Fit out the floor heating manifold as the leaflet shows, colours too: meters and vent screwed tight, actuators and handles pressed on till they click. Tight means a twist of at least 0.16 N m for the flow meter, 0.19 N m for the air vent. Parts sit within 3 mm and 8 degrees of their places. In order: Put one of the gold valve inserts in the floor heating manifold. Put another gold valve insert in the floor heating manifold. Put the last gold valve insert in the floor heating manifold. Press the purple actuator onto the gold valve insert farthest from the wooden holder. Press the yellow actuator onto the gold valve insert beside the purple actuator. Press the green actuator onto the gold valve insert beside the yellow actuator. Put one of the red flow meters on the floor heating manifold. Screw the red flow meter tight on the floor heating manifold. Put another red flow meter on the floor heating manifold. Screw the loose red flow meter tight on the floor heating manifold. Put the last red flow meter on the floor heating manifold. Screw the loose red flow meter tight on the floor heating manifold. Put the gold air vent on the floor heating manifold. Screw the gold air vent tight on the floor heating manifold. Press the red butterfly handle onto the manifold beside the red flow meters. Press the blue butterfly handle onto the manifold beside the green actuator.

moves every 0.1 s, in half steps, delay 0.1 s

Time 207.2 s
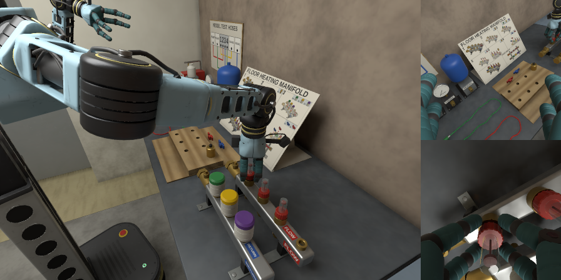C533 R526603363500600500498500400018t518483631i519516631m481517631r481483631e473525313 L411518482589544485473524407112t519566631i519434631m481434631r481566631e327562493

R498502498500364500500i500499500r500501500
R498500498500364500500
R498500500502364500500
R498500500502362500500
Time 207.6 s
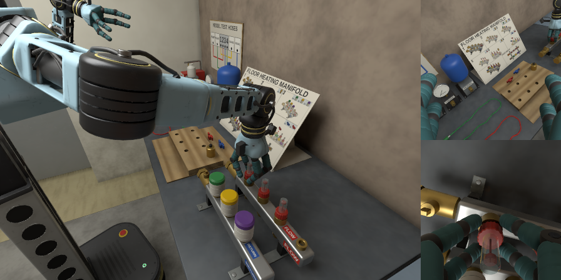C533 R526603363500600500572500431018t518483631i519517631m481517631r481483631e473525313 L411518482589544485473524407112t519566631i519434631m481434631r481566631e327562493

R500500500500362500500
R500500500500364500500
R498502500500364500500
R498502498500364500500
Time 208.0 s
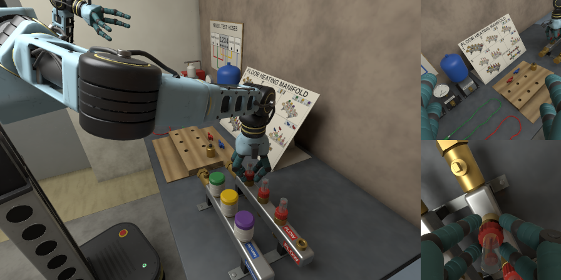C533 R526603363500600500600500507017t518483631i519516631m481517631r481483631e473525313 L411518482589544485473524407112t519566631i519434631m481434631r481566631e327562493

R498500498500362500500
R498500498500364500500e502494500
R498500500500364500500
R500500500502364500500
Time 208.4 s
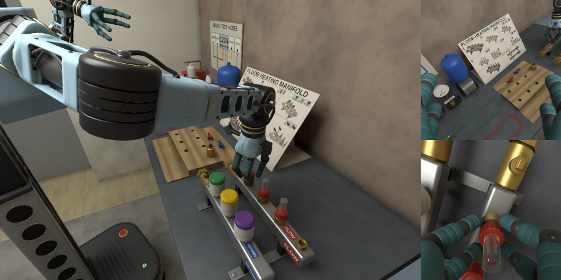C533 R526603363500600500563500578017t518483631i519516631m481517631r481483631e473525313 L411518482589544485473524407112t519566631i519434631m481434631r481566631e327562493

R498502500500362500500
R500500500500362500500
R498500500500364500500
R498500500500364500500
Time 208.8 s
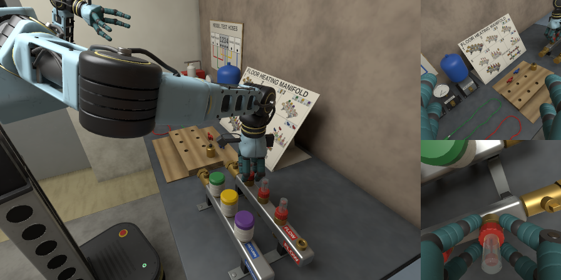C533 R526603363500600500485500599017t518483631i519516631m481517631r481483631e473525313 L411518482589544485473524407112t519566631i519434631m481434631r481566631e327562493

R498502498500364500500
R498502498502362500500
R498500498502364500500
R498500500502364498500
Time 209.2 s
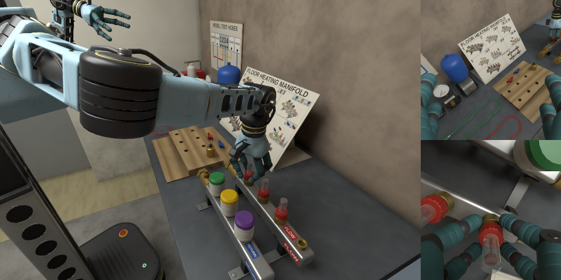C533 R526603363500600500417499556017t518483631i519516631m481517631r481483631e473525313 L411518482589544485473524407112t519566631i519434631m481434631r481566631e327562493

R498500500500364498500
R498500500500362498500
R498500500500370500500
R498502500500408500500
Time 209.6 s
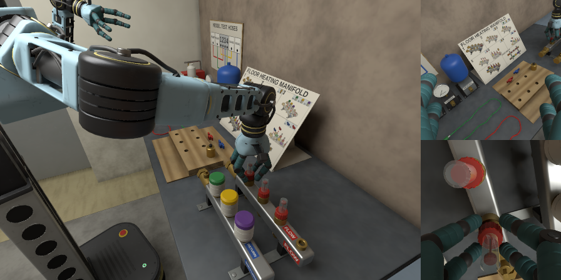C533 R526603363500600500403500477017t518483631i519516631m481517631r481483631e473525313 L411518482589544485473524407112t519566631i519434631m481434631r481566631e327562493

hold
hold
R500500498
hold
